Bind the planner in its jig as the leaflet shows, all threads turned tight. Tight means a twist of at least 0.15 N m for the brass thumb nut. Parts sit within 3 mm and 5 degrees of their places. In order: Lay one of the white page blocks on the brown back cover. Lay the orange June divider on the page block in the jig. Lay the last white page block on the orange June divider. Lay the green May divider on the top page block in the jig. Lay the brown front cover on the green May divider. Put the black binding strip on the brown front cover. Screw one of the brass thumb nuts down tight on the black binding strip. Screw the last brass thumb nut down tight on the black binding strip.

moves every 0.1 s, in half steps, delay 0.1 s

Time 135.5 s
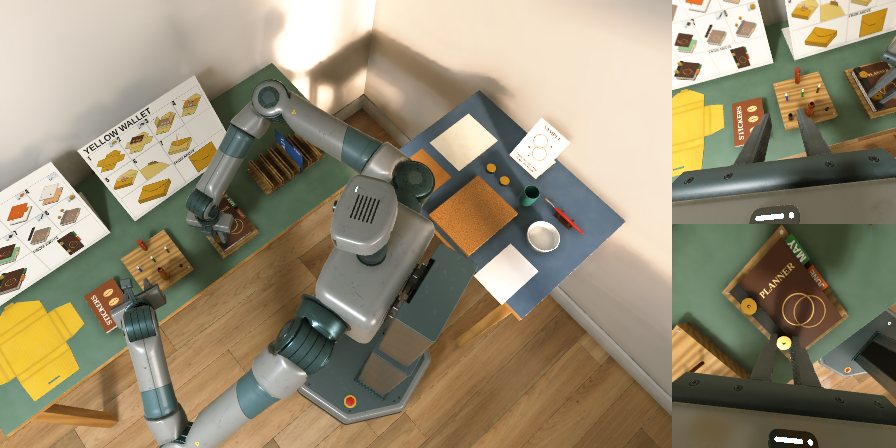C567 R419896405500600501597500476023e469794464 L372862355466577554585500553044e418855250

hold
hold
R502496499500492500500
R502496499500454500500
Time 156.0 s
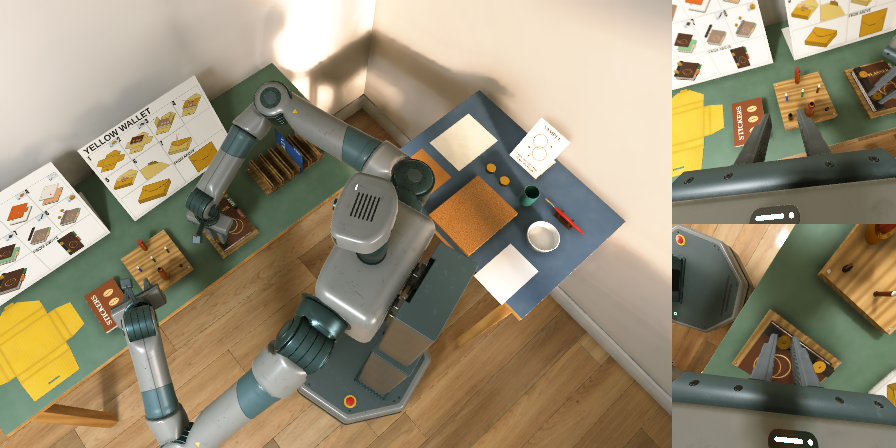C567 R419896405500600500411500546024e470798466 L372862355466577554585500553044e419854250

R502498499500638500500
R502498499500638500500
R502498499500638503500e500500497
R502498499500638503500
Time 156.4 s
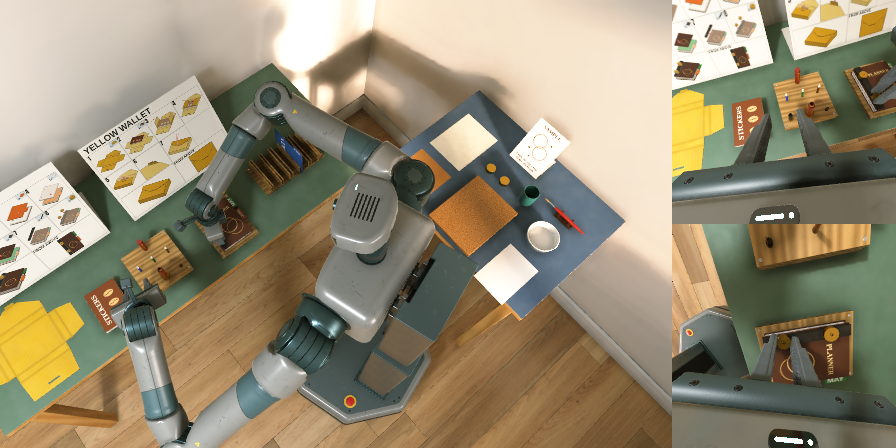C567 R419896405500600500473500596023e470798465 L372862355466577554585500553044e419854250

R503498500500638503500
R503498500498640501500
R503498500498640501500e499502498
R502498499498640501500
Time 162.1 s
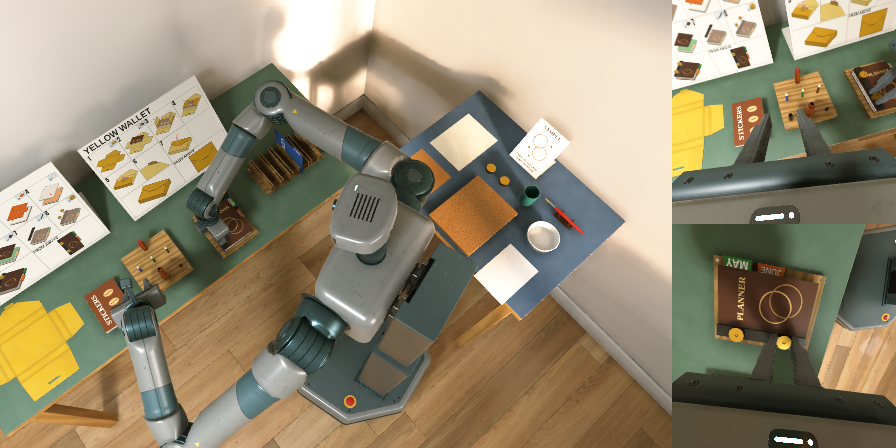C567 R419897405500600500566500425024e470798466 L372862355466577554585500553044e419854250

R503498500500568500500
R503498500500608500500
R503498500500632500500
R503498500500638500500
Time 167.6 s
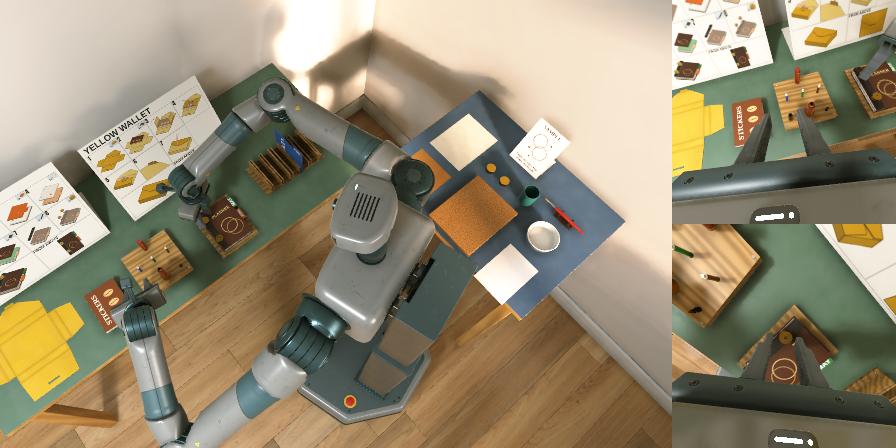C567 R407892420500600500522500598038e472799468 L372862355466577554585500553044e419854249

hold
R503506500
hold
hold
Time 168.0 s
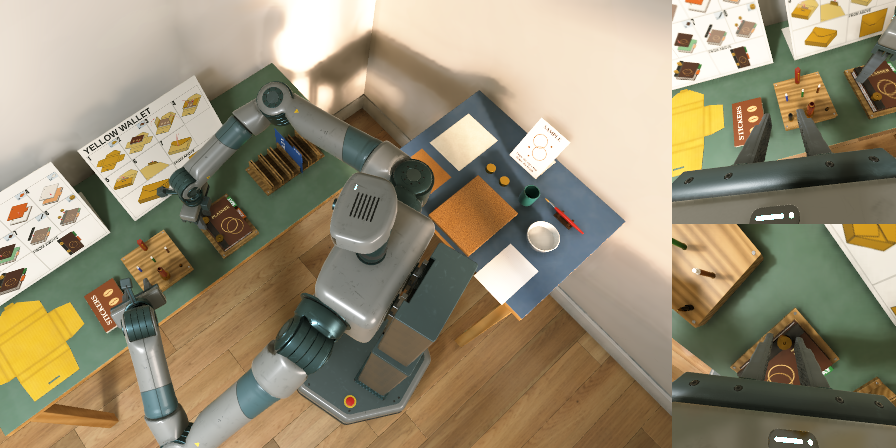C567 R406897420500600500519500598038e472801467 L372862355466577554585500553044e419854249

R503498500500498500463
hold
hold
hold
R502498499498514501500
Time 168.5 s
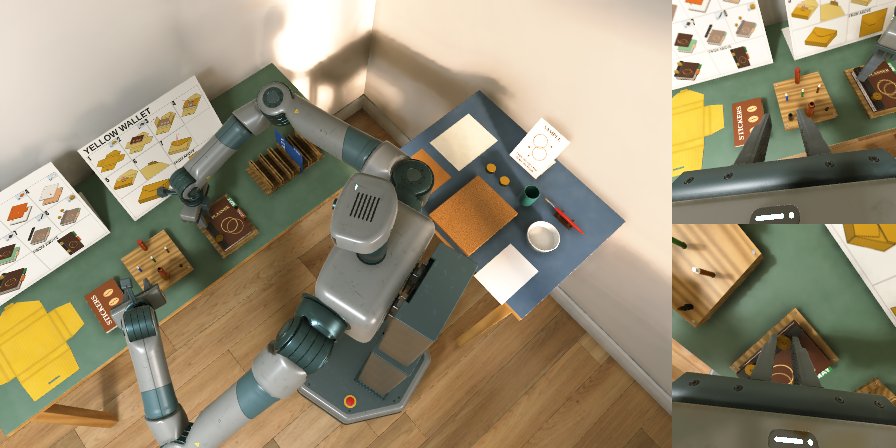C567 R406897420500600500518500598024e472801467 L372862355466577554585500553044e419854249

R502498499498556501500
R503498500498598501500
R503498500500628500500
R503498500500476500500
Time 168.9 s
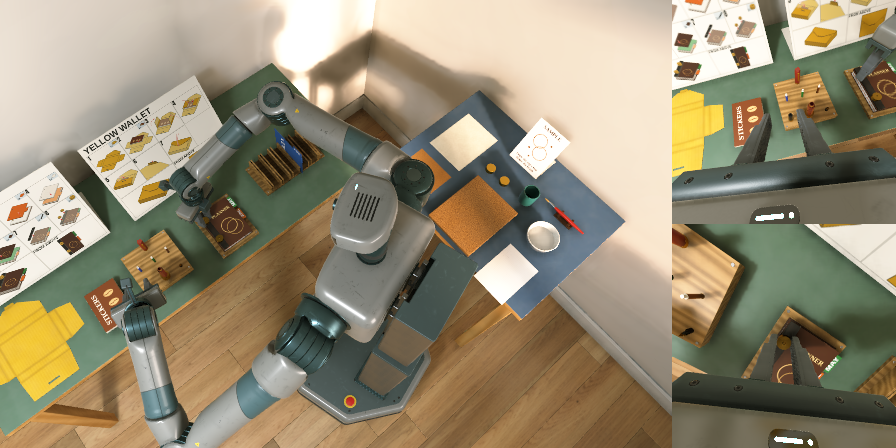C567 R406897420500600500551500586024e472802468 L372862355466577554585500553044e419854249

hold
hold
hold
hold
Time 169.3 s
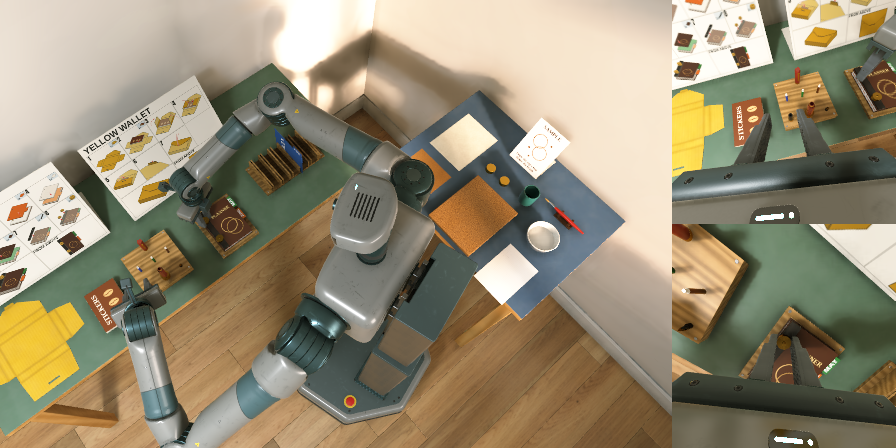C567 R406897420500600500538500593024e472802468 L372862355466577554585500553044e419854249

R503498500500498500526
hold
hold
hold
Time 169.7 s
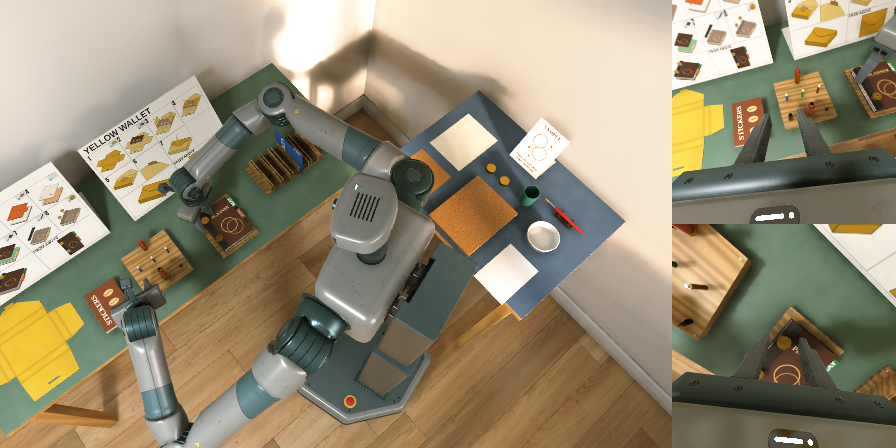C567 R406897420500600500533500594050e472802468 L372862355466577554585500553044e419854249

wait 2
R503490500
R504466499
R513438500
R532410499
R554394499
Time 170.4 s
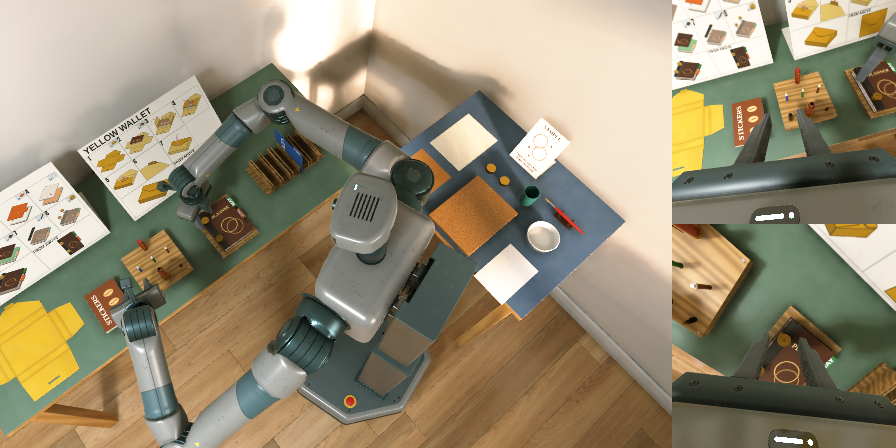C567 R407892420500600500533500594050e472799468 L372862355466577554585500553044e419854249

R575384497e541416542
R582388496
R575406497
R556432498
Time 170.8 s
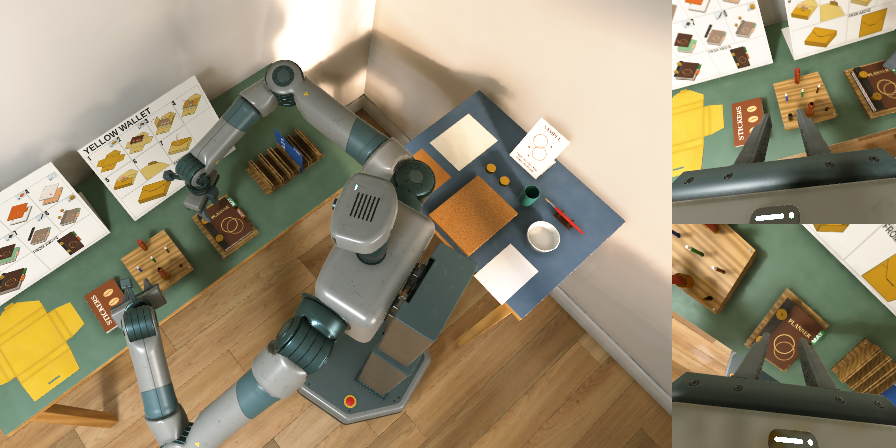C567 R417874420499600500533500594050e479786475 L372862355466577554585500553044e419854249

R534462499
hold
hold
hold
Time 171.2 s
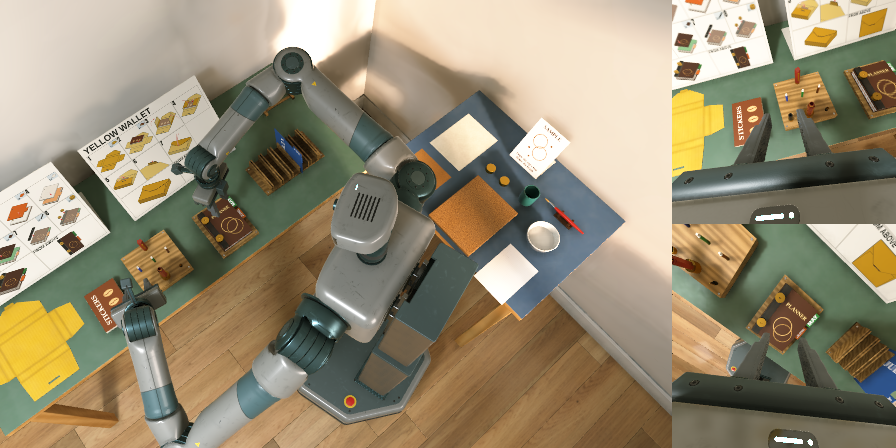C567 R424865419500600500533500594050e483780478 L372862355466577554585500553044e419854249

hold
hold
hold
hold
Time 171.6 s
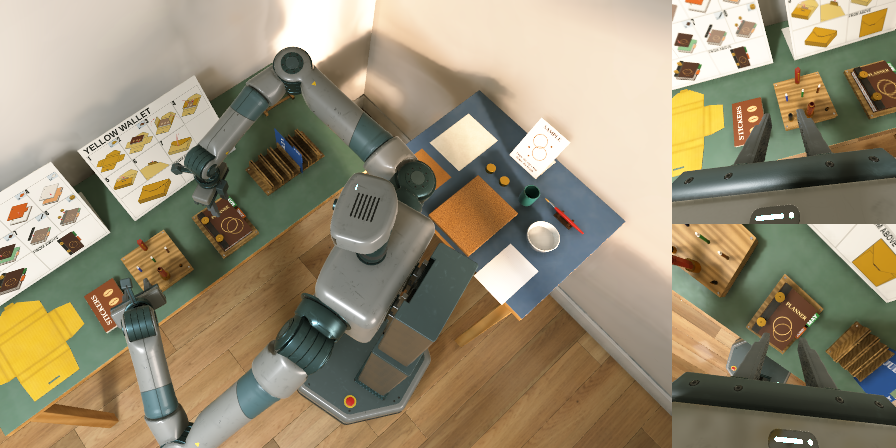C567 R424865419500600500533500594050e483780478 L372862355466577554585500553044e419854249

hold
hold
hold
hold
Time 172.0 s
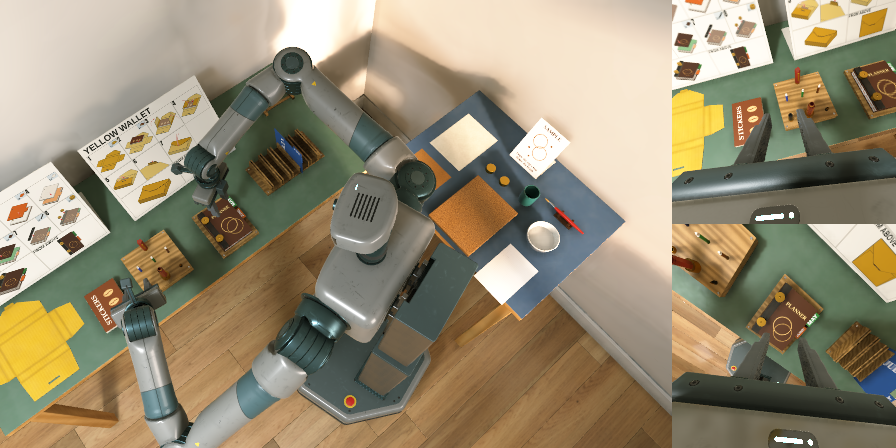C567 R424865419500600500533500594050e483780478 L372862355466577554585500553044e419854249

done
